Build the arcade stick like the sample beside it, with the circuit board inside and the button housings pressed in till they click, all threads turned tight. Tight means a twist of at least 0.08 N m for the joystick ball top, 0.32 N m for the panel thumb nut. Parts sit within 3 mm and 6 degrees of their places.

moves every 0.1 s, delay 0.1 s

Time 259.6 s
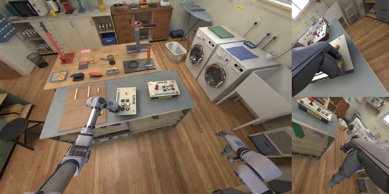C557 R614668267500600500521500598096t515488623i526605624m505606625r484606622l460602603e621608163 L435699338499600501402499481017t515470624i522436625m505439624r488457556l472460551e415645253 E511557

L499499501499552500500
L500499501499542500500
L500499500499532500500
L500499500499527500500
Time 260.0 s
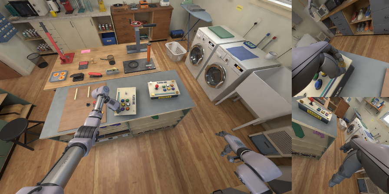C557 R614668267500600500521500598096t515488623i526605624m505606625r484606622l460602603e621608162 L435699338501600501414500551017t516469624i522436625m505439624r488457556l472460551e428629278 E511557

L500499500499524501500
L500499500499516501500
hold
hold
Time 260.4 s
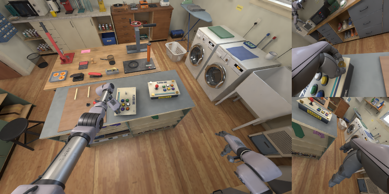C557 R614668267500600500521500598096t515488623i526605624m505606625r484606622l460602603e621608163 L435699338500600500428500570017t516470624i522436625m505438624r488457556l472460551e434618286 E511557

hold
L500499500500500500500
hold
Lt501487496i499509498m500506498
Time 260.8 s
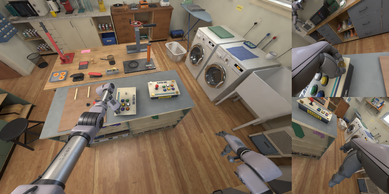C557 R614668267500600500521500598096t515488623i526605624m505606625r484606622l460602603e621608163 L435699338500600500428500570017t515470624i522436625m505439624r488457556l472460551e434618287 E511557

L500499500500498500500t500499500i500499500m500501500
L499498500500497500500t500501500m500499500
L499498500500497500500
L499499501500490500500i500499500m500499500
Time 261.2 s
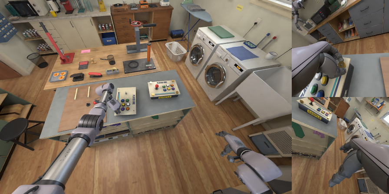C557 R614668267500600500521500598096t515488623i526605624m505606625r484606622l460602603e621608163 L435698337500600500426500568021t515472624i522435626m505437625r488457556l472460551e433620285 E511557

L499500501500476500500t500500499i500499500
L499500499500465500500t500504500i500495500m500495500
L500500499500458500500i500495499m500494499r500502505l500501504
L500500499500451500500i500497500m500494500r500503506
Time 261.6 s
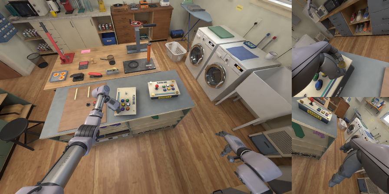C557 R614668267500600500521500598096t515488623i526605624m505606625r484606622l460602603e621608163 L435698338499600500404499528028t515474624i523430625m505432625r488458557l472460551e423635270 E511557

L500500499501448499500m500497500r500502508l500501504
L500500499501446499500i500501500r500501506l500501505
L501501500501445499500m500501500r500500504
L501500501501446499500l500501504
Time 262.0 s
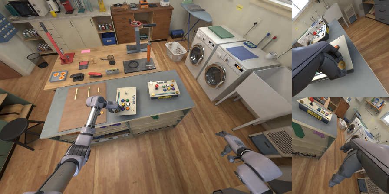C557 R614668267500600500521500598096t515488623i526605624m505606625r484606622l460602603e621608163 L435698337499600499407498463031t515476624i523430625m505429625r489460565l473462557e415645254 E511557

L501500500501446499500
L500500500501445500500
L501501500501446500500
L501500501501446500500
